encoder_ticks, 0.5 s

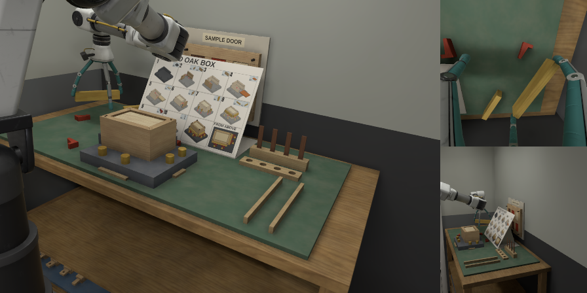R joints 36 62 -30 86 65 -91 27, 556 -575 91, 10 -1 -99, 95 -30 10, 175, tips 0 -111 194, 90 51 197, -90 51 197. Torso joints 469. Base. Camera -570 143 456, 56 -74 -39, -77 -63 8
2454,2748,1707,3024,2783,1012,2359,175,0,-111,194,90,51,197,-90,51,197,469,0,0,2048

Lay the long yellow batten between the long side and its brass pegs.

2436,2734,1755,3283,2797,860,2970,175,0,-111,194,69,48,204,-69,47,204,471,0,0,2048
